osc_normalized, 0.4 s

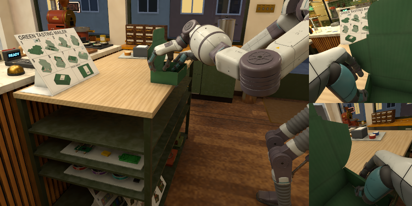R 753 -71 892, 61 24 -75, 41 -91 4, 6, tips 23 45 152, 29 75 153, 6 69 151. L 777 172 955, 26 -29 -92, -86 -50 -9, 37, tips 21 -29 153, 30 -87 155, 6 -87 155. Base. Camera 468 1295 1240, 26 -88 -39, -96 -29 1

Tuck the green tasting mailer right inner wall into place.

[-0.002, -0.006, -0.036, -0.223, 0.010, -0.015, 0.99, -0.002, 0.011, 0.000, 0.005, -0.015, -0.005, 0.000, -0.016, -0.005, 0.000, 0.000, 0.000, 0.000, 0.000, 0.000, 0.33, 0.000, 0.000, 0.000, 0.000, 0.000, 0.000, 0.000, 0.000, 0.000, 0.000, 0.000, 0.000]
